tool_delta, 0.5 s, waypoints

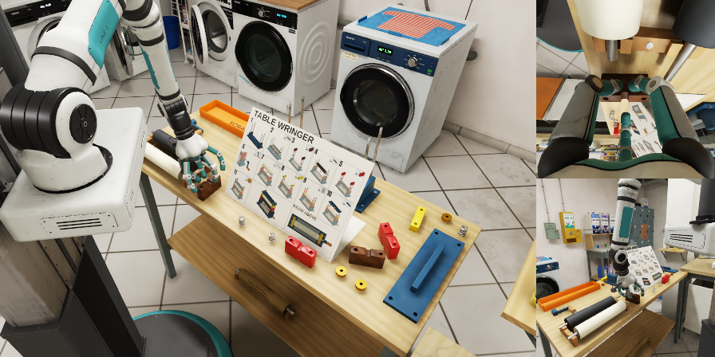R -214 821 929, 29 93 -21, 96 -29 3, 76, tips 0 -21 147, 19 -6 147, 40 55 147, -29 40 146, -65 -21 147. Base. Camera 879, 0 67 75, 100 1 0

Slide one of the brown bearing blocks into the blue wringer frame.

R503496516500500500501i500500500m500500500r500500500l500500500
